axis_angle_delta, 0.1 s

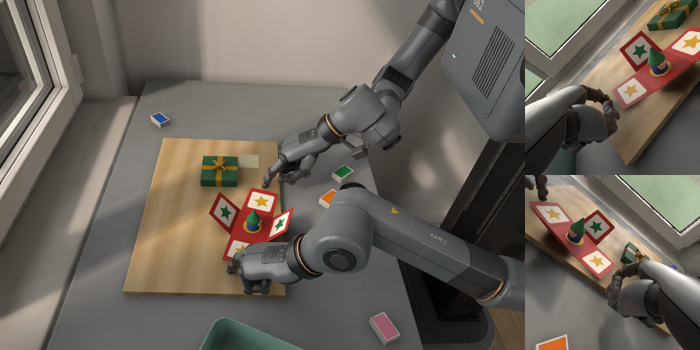R 443 47 21, 0 1 -100, 100 -5 0, 0, tips 35 78 94, 30 111 121, 6 40 65, -13 37 60. L 520 305 21, 1 0 -100, -95 31 -1, 0, tips 36 -77 94, 30 -110 121, 6 -40 65, -13 -37 59. Base. Camera 570 688 653, -6 -72 -69, -100 3 6

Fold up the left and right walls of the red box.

right position: 0.1 0.0 -0.1; rotation: -0.47 0.77 0.43 0.3; thumb: 0.0 0.0 0.0; index: 0.0 -0.1 0.0; middle: 0.0 0.0 0.0; ring: 0.0 0.0 0.0
left position: 0.0 0.0 -0.1; rotation: 0.43 0.90 0.00 0.2; thumb: 0.0 0.0 0.0; index: 0.0 0.1 0.0; middle: 0.0 0.0 0.0; ring: 0.0 0.0 0.1
base: 0.0 0.0 0.0
